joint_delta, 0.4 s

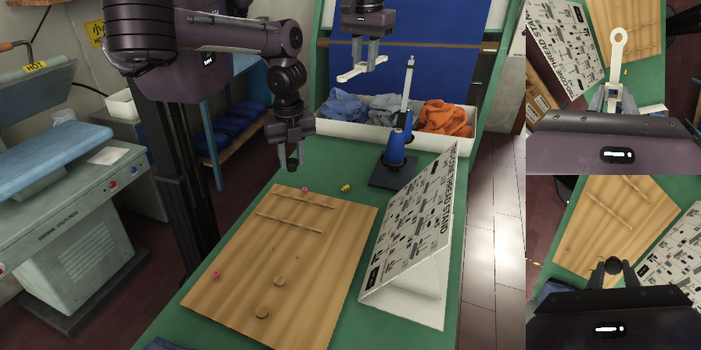R joints 114 42 -117 120 -72 10 -140, 402 -169 312, 0 1 -100, 81 58 1, 32. L joints 136 3 -128 77 -68 52 -135, 525 21 492, 0 1 -100, -91 40 1, 29. Torso joints 911. Base. Camera 652 -813 756, -38 73 -57, 91 40 -9

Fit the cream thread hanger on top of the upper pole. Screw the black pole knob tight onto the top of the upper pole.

R505510501516498497505468 L506506511514497495511472 B564571612
